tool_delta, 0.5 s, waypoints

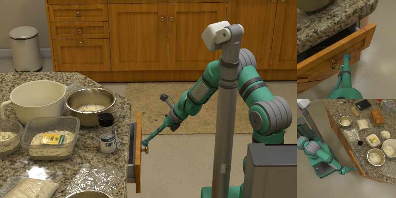R -42 1239 1738, -64 75 14, 33 11 94, 40. Camera 1262, -1 50 86, 100 1 0

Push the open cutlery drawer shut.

R548477544500501500500
